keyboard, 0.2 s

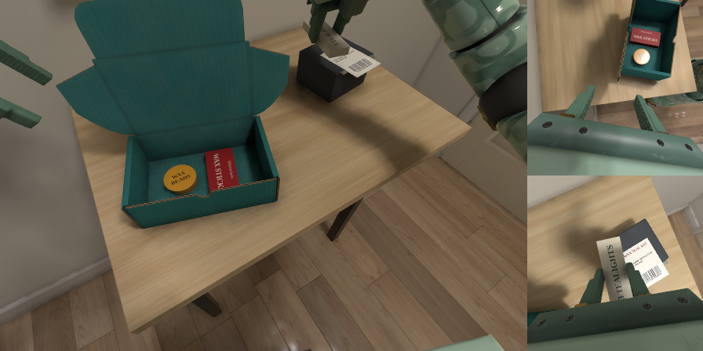R 114 233 482, -4 92 40, 94 -10 33, 38. L -299 213 274, 45 88 18, 21 10 -97, 68. Base. Head -10 55. Camera 377, 0 82 57, 100 0 0

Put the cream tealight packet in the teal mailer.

R> d24 r1 s38 e1 x4
